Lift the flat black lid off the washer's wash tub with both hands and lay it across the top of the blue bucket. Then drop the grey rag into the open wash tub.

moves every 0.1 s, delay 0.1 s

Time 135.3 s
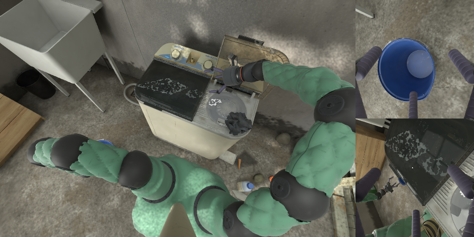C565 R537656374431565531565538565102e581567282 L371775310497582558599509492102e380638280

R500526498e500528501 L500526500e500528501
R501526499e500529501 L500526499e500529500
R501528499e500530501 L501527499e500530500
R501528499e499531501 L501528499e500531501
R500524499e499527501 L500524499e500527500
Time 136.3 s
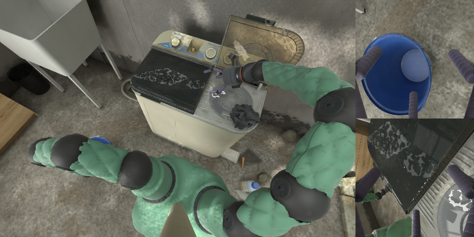C565 R537656374431565531565538565102e581567282 L371775310497582558599509492102e380638280

R501511499e499517499 L500511499
hold
hold
hold
hold
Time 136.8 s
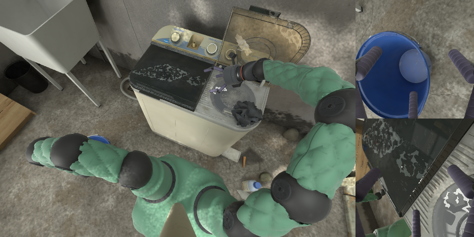C565 R537655374431565531565538565102e581567282 L371773310497582558599509492102e380636280

L497515501500501500475
L493532502
L491548504501502500500
L491554505501502500500
L494550507
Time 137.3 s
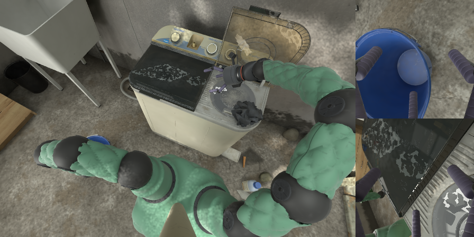C565 R537655374431565531565538565102e581567282 L369783311499581558599508490099e380645280

L498543508
L501533508
L502524506
L501514504
hold
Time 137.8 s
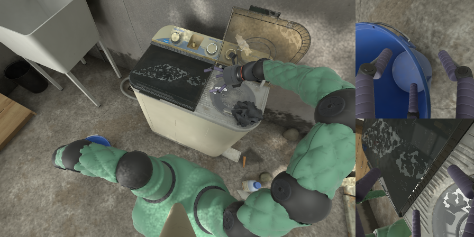C565 R537655374431565531565538565102e581567282 L368799314499581558599508489077e383663281

hold
L500500500500500500460
L501499500500501500460
L500499500500501500460
hold
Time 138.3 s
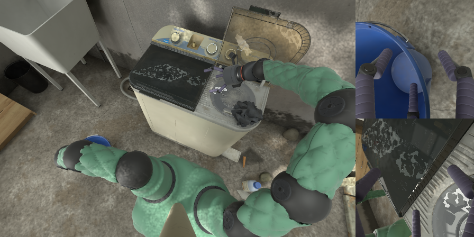C565 R537655374431565531565538565102e581567282 L368800314499581558599509489072e383665281

L500498499500500500460
L500498499500500500460
L500498499500500500463
hold
hold
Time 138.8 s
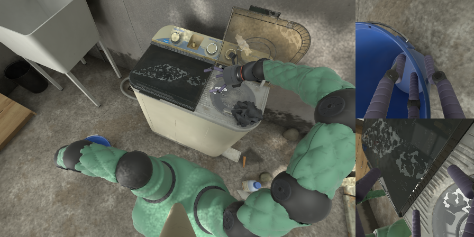C565 R537655374431565531565538565102e581567282 L368800314500581558599509489027e383665281

hold
hold
hold
L505499499
L510497497
L517497495
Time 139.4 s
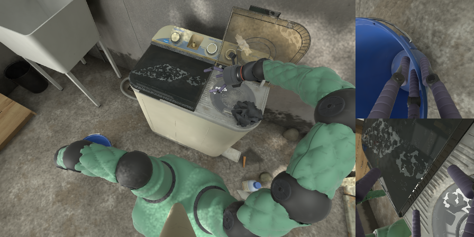C565 R537655374431565531565538565102e581567282 L368800314499581558599509489019e383664281

L522496494
L523497493
L523499494
L519500494
L514501496500500499540
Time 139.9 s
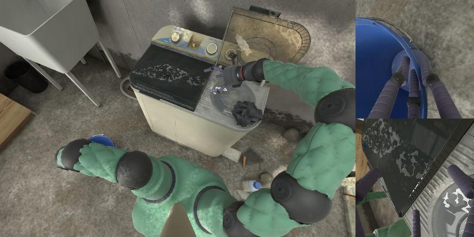C565 R537655374431565531565538565102e581567282 L376800312499581558599509489019e385663281

L510500497500500499540
L506500498499500499540
L504500498499500499540
L501499499500500499540
L501499500500500499529
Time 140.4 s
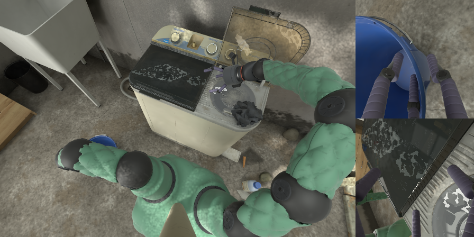C565 R537655374431565531565538565102e581567282 L379800311499582558599509489052e385663280

hold
hold
hold
hold
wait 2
L498484497
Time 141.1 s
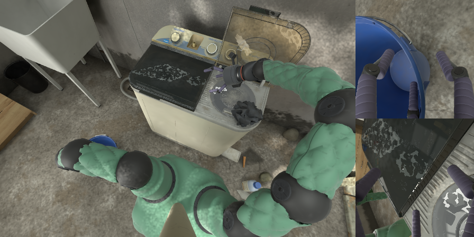C565 R537655374431565531565538565102e581567282 L379800311500582558599508489071e385664280

L496467494
L496448492
L498437494
L501432504500499497500
L503430515500499495500
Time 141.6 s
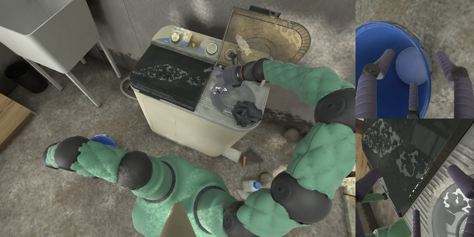C565 R537655374431565531565538565102e581567282 L378785309499582558599508490071e383651280

L505431526500498492500
L506432533500498491500
L506433536500498491500
L507433538501498491460
L506433538501498490460
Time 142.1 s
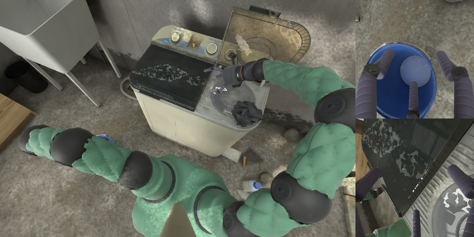C565 R537655374431565531565538565102e581567282 L380758320505582557600499493071e383624287

L506433538500498490460
L506432538500498490500
L506432538500498490500
L507433538500498490460
L507434538500498490460
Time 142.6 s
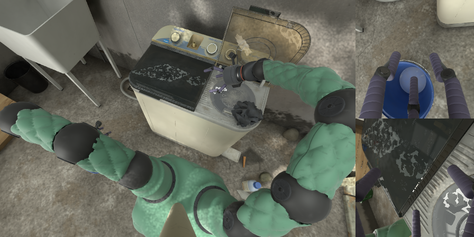C565 R537655374431565531565538565102e581567282 L382732335514581557599486496042e388599294

L508434539500498490468
L509434539500498490500
L511435539500497490500
L512436540500497490500
L514437541500497490500
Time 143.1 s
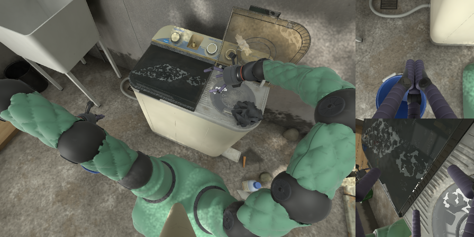C565 R537655374431565531565538565102e581567282 L385706351522579557596473500002e398579297

L515437542500498490500
L518438542500498490500
L520439543500497490500
L524442544500497489500
L527444545500497489500
